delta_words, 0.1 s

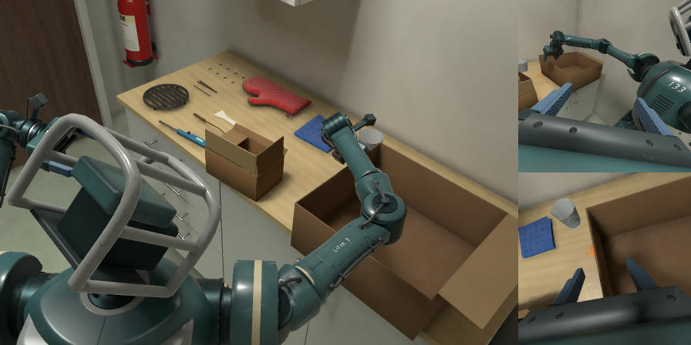R 292 850 1015, 42 82 39, 67 1 -74, 73. L -334 650 774, 95 19 -26, -26 -1 -97, 110. Camera 1038, 2 66 75, 100 -2 0

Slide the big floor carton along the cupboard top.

R right 3 down 25 away 3 tipaway 0 close 40 L right 0
